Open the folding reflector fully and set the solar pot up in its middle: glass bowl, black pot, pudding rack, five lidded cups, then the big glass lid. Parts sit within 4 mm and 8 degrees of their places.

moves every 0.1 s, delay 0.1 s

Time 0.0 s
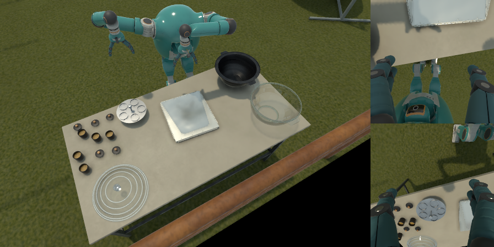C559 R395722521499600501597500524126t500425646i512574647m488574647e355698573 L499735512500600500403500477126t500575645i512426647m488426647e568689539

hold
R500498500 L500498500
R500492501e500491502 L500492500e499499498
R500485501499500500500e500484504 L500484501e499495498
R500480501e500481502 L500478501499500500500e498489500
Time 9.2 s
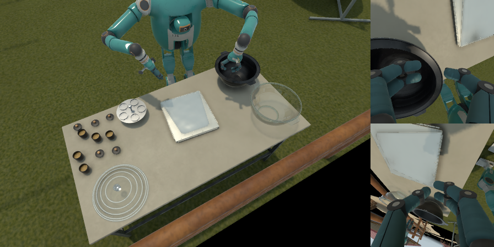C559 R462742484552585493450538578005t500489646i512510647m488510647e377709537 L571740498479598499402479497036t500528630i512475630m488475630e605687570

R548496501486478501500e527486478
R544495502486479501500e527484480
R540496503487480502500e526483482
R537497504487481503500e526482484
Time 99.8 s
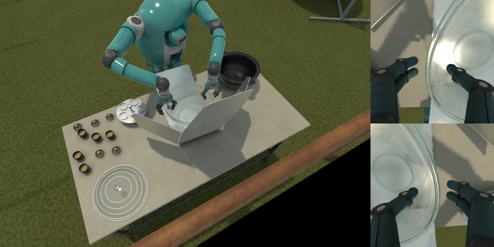C559 R470760432500600500408500462051t500465645i512534646m488534646e402681457 L539759459500600500408500462051t500535645i512467647m488466647e548688533

R510464509499500501500 L510463511499500499500
R520460519498499501500 L522461522499499498500
R534473533498499501500 L535475537500499498500
R544490542497499502500 L543492546500499498500
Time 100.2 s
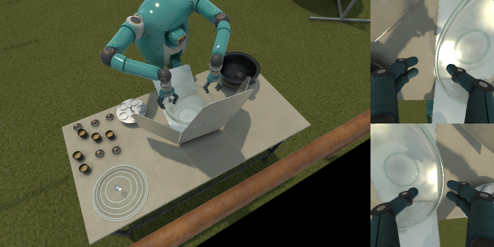C559 R474747436500600498408499462052t500465645i512534646m488534646e403676457 L544745464502600498408501461051t500535645i512467647m488466647e558678538

R547498544497499502500e544499495 L547500548499498497500
R548501544497499501500e549499497 L547501549499498497500
R547502545497499501500 L545501549499498497500
R546503545497498501500 L545504549500498496500
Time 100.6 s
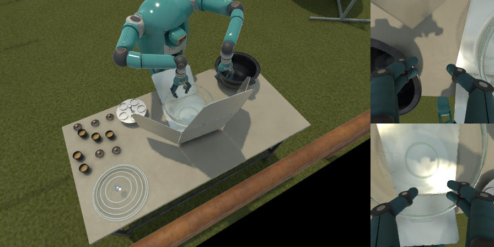C559 R495744454498600493408495460052t500465645i512534646m488534646e422676455 L564743485507600497409505459051t500535645i512467647m488466647e579672558

R547501544497498501500 L546502548500499496500
R547502544497499501500 L546502549500499497500e520493551
R547503544496499501500 L546503549499498497500e516493552
R547502544496499501500 L546502548499498496500
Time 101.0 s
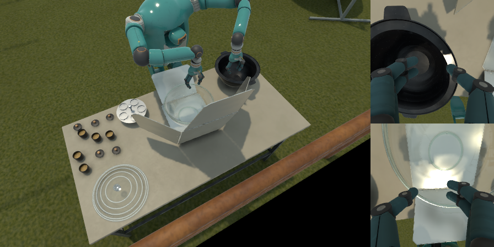C559 R516745473496599488409491459052t500465645i512534646m488534646e447678459 L585745506512599496410509457051t500535645i512467647m488466647e591670580

R547502544497499501500 L545503549499498496500
R548503544497498501500 L546503549499498497500
R548503544497498501500 L546502548499498497500
R546502543496499500500 L545502548500499496500
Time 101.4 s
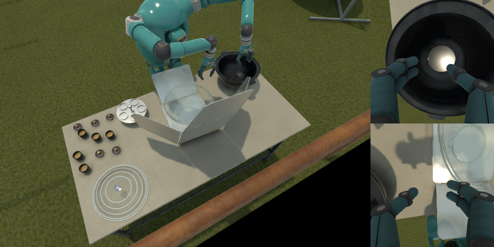C559 R540747495493598482411486457052t500465645i512534646m488534646e479679477 L608746530518598494413513453051t500535645i512467647m488466647e595669608

R543502541496499500500 L542502545500499496500e496497537
R536502534497499500500 L535502538499498497500e495495529
R525502522498499500500 L524501525e496497519
R514502512 L514501514e498500510
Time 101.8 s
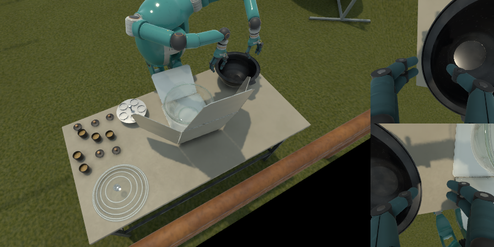C559 R556747510493597477411483457052t500465645i512534646m488534646e492681493 L624747546522597493414516451051t500535645i512467647m488466647e594668620

L506499505500500499500e499500505
Le500501501
hold
hold
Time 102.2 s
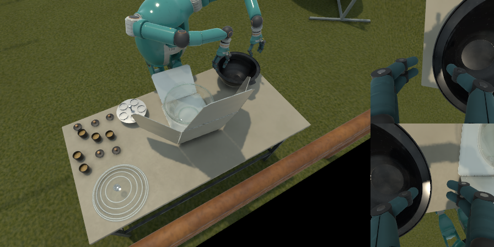C559 R559748513493597477412483457052t500465645i512534646m488534646e495681499 L628747550523597493414517451051t500535645i512467647m488466647e594668623

hold
R500500500
R500500499 L500501499
hold
hold
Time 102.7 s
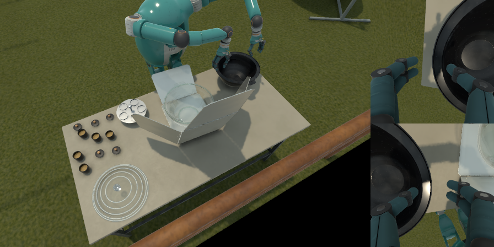C559 R560748513493597477412483457052t500465645i512534646m488534646e495681498 L628747550524597493415517451051t500535645i512467647m488466647e594668623

hold
R503510499 L502509496
R505520498 L503519494
R504526498 L503525495
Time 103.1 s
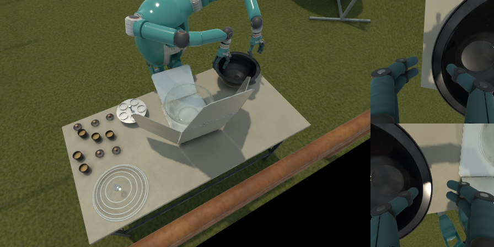C559 R561752512493597477412483457051t500465645i512534646m488534646e496684500 L628751548523597493414517451051t500535645i512467647m488466647e595670620

R503526498 L503525496
R502525499 L501524498
R501523500 L500521500
R500517500 L500516501
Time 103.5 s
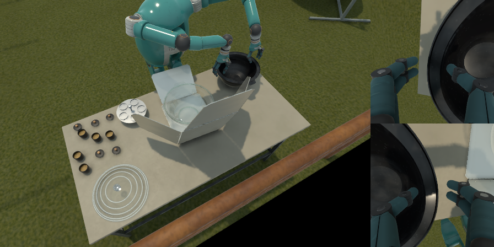C559 R561762511493597477412483456051t500465645i512534646m488534646e496689501 L629761547523597493415517451051t500535645i512467647m488466647e596674617

R499512500 L501512500
R494506497 L505507503
R489502494 L510502506
R488500493 L512499507
